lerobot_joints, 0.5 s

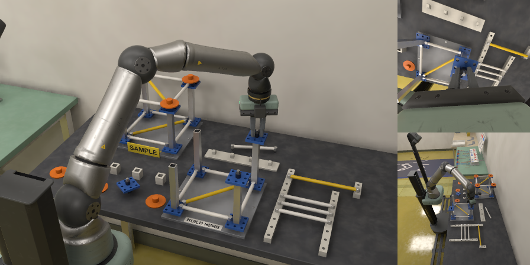R joints 12 36 -37 77 22 73 -72, 520 -337 226, 0 0 -100, 37 -93 0, 15. Torso joints 531. Base. Camera -714 -633 1032, 78 31 -54, 36 -93 -2
{"j1.pos": 12.3, "j2.pos": 36.4, "j3.pos": -36.7, "j4.pos": 77.3, "j5.pos": 22.0, "j6.pos": 73.2, "j7.pos": -71.8, "grip.pos": 14, "t1.pos": 530.7, "forward.pos": 0.0, "left.pos": 0.0, "turn_left.pos": 0.0}

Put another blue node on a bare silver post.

{"j1.pos": 12.4, "j2.pos": 36.9, "j3.pos": -36.3, "j4.pos": 78.5, "j5.pos": 22.2, "j6.pos": 71.6, "j7.pos": -72.0, "grip.pos": 0, "t1.pos": 530.7, "forward.pos": 0.0, "left.pos": 0.0, "turn_left.pos": 0.0}
